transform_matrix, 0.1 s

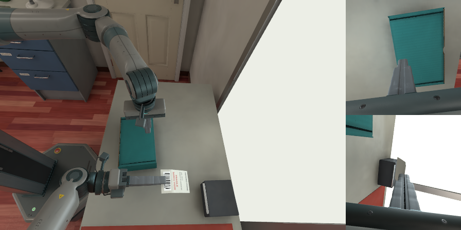R 744 -162 145, 98 7 -21, 21 1 98, 0. L 683 31 150, 0 0 -100, -99 -12 0, 0. Base. Camera 735 -272 713, 8 55 -83, 100 -2 8
right matrix: -0.067 0.211 0.975 0.744 0.998 0.014 0.065 -0.162 0.000 0.977 -0.211 0.145; gripper: 0.000
left matrix: 0.123 -0.992 0.004 0.683 -0.992 -0.123 0.001 0.031 0.000 -0.004 -1.000 0.150; gripper: 0.000
base: 0.000 0.000 0.000

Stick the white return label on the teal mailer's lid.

right matrix: -0.102 0.204 0.974 0.683 0.995 0.026 0.098 -0.128 -0.005 0.979 -0.206 0.145
left matrix: 0.124 -0.992 0.006 0.683 -0.992 -0.124 0.001 0.031 -0.001 -0.006 -1.000 0.150
